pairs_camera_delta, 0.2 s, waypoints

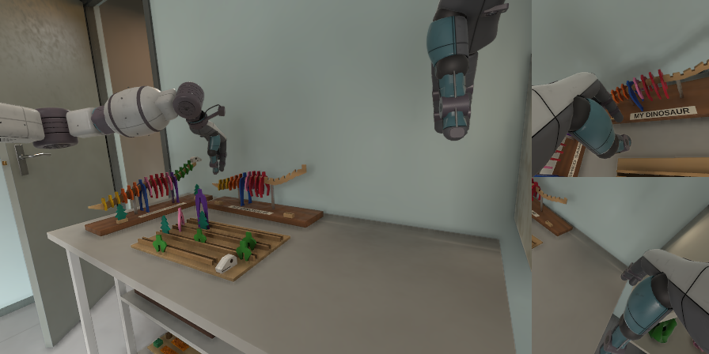R 234 -69 351, 6 98 19, 51 -19 84, 119, tips 21 -14 152, 30 130 154, 6 130 155. L -165 -34 970, 7 98 20, -21 21 -95, 14, tips 22 -34 153, 23 -83 155, 9 -54 92. Base. Camera 338, -6 -98 -18

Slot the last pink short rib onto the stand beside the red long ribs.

R: position x=+0 y=+0 z=+0 rotation rx=-0.1 ry=+0.1 rz=-0.1 | L: position x=-45 y=+19 z=-21 rotation rx=-1.3 ry=-6.4 rz=-0.7 grip=+1 thumb thumb_x=+0 thumb_y=+0 thumb_z=+0 index index_x=+0 index_y=-1 index_z=+0 middle middle_x=+0 middle_y=+0 middle_z=+0 | base forward=+0 left=+0 turn_left=+0.0
